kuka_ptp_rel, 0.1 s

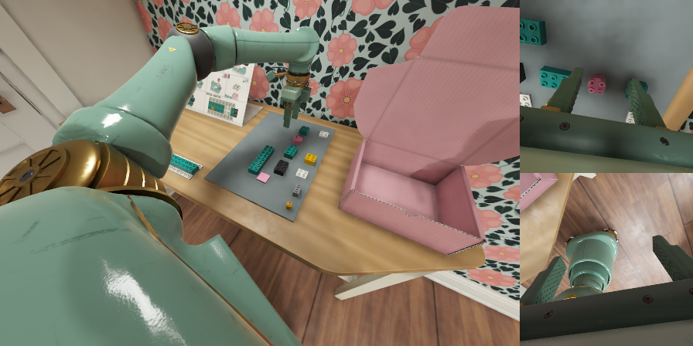R joints 133 49 -98 109 -108 122 -162, 457 -227 229, 0 0 -100, 0 -100 0, 110. L joints 117 47 -113 66 136 -102 -25, 602 397 88, -2 -1 -100, 96 29 -2, 58. Torso joints 243. Base. Head 49 49. Camera 159 59 424, 43 50 -75, 75 -66 0

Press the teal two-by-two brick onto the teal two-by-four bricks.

L: PTP_REL {A1 -2.23, A2 -4.58, A3 1.16, A4 -8.09, A5 0.76, A6 -0.85, A7 -2.75}
